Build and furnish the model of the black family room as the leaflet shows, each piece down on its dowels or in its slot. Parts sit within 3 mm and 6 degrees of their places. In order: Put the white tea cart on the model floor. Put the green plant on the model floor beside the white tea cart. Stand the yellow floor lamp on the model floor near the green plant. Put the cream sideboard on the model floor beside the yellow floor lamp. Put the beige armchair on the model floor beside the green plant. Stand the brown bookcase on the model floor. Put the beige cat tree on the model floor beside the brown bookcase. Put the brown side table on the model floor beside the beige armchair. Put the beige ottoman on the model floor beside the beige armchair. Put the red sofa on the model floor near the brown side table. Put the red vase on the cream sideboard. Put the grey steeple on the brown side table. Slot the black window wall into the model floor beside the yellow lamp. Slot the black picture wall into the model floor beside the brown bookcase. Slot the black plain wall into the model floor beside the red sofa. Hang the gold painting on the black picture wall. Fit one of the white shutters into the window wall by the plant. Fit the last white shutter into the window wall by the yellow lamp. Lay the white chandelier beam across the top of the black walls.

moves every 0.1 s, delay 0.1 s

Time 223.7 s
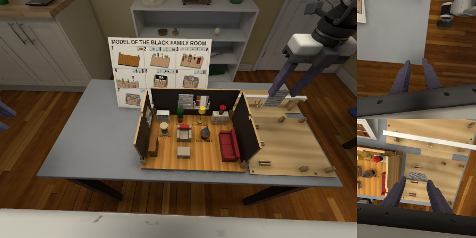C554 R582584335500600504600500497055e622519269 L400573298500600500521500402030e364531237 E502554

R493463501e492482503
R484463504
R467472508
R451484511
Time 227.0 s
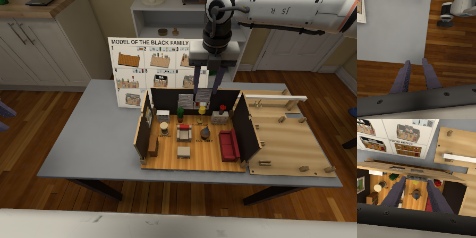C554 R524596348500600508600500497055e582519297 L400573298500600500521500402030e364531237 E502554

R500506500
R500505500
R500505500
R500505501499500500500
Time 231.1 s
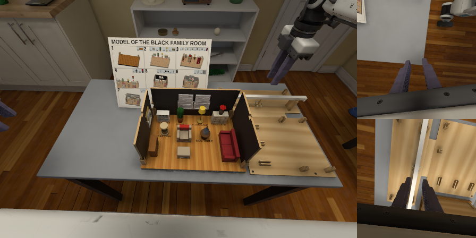C554 R593600367499600500499500400030e597526292 L400573298500600500521500402030e364531237 E502554

R502534502
R499530501
R500524500
R500513500
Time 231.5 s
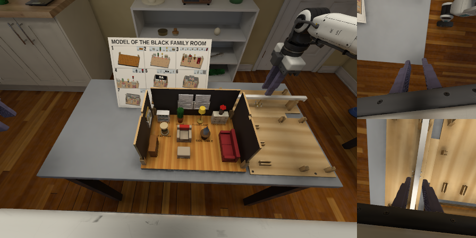C554 R594614368500600500497500400030e595533294 L400573298500600500521500402030e364531237 E502554

hold
hold
hold
R500509500
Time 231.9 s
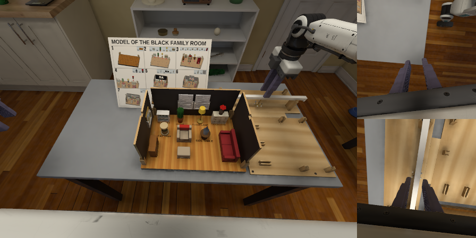C554 R594616368500600500497500400030e595535294 L400573298500600500521500402030e364531237 E502554

R500518499
R500520499
R500515500
R499509500
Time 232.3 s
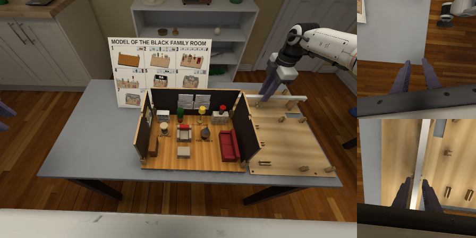C554 R594623368500600500497500400030e594538294 L400573298500600500521500402030e364531237 E502554

hold
hold
R500500500500500500481
hold
hold
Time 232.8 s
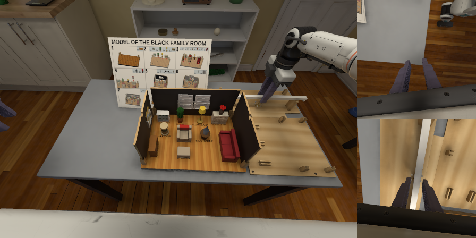C554 R594625368500600500497500400029e594540294 L400573298500600500521500402030e364531237 E502554

R500500500
hold
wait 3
R500487500
R500473500
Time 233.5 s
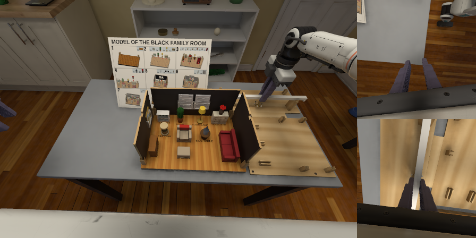C554 R594624368500600500497500400015e594539294 L400573298500600500521500402030e364531237 E502554

R501466500
R500467500
R500467500
R500467499
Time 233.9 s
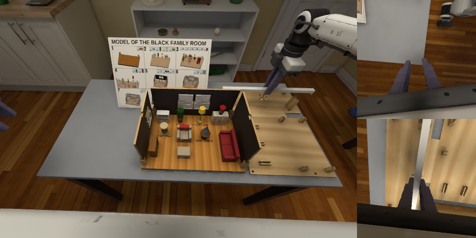C554 R594610368500600501497501400015e597531293 L400573298500600500521500402030e364531237 E502554

R500467499
R500467500
R500467500
R499467500
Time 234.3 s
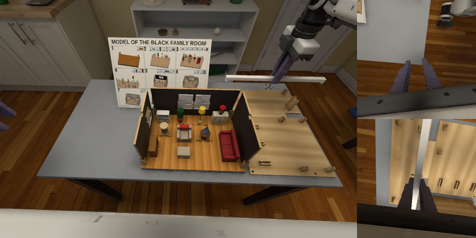C554 R594595368500600501497501400015e597524292 L400573298500600500521500402030e364531237 E502554

R494466497e497480498
R486467493
R474474485
R463484478
